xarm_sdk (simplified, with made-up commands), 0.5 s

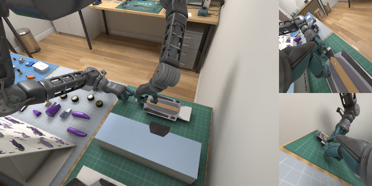R 205 -25 858, 47 0 -88, 88 -1 47, 0, tips 33 78 95, 29 111 121, 6 40 64, -10 38 58. L 321 -33 909, 13 -3 -99, 99 -9 14, 15, tips 17 -26 106, 17 -68 107, 6 -44 74, -10 -40 66. Base. Camera 468 -461 1470, -27 62 -74, 92 38 -2
right.set_servo_cartesian([204.9, -24.8, 858.0, 151.8, -0.1, 89.6])
right.set_gripper_position(0)
right.move_thumb(33.0, 78.4, 94.7)
right.move_index(29.0, 111.0, 121.2)
right.move_middle(5.6, 40.1, 64.0)
right.move_ring(-10.0, 37.6, 58.4)
left.set_servo_cartesian([320.8, -33.5, 909.1, 172.2, 0.8, 84.9])
left.set_gripper_position(137)
left.move_thumb(17.1, -25.5, 106.2)
left.move_index(17.1, -68.3, 107.5)
left.move_middle(6.4, -43.6, 74.3)
left.move_ring(-10.0, -39.9, 65.8)
base.move(0.0, 0.0, 0.0)

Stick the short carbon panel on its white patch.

right.set_servo_cartesian([194.9, -24.3, 869.9, 154.5, 2.1, 89.4])
right.move_thumb(32.7, 77.9, 94.4)
right.move_index(28.5, 109.2, 121.4)
right.move_middle(5.6, 40.1, 63.9)
right.move_ring(-10.0, 37.7, 58.3)
left.set_servo_cartesian([316.9, -31.3, 911.1, 172.5, 1.2, 92.9])
left.set_gripper_position(135)
left.move_thumb(17.0, -25.5, 106.2)
left.move_index(16.7, -68.4, 107.5)
left.move_middle(6.4, -43.6, 74.4)
left.move_ring(-10.0, -39.9, 65.9)
base.move(0.1, 0.0, 0.0)
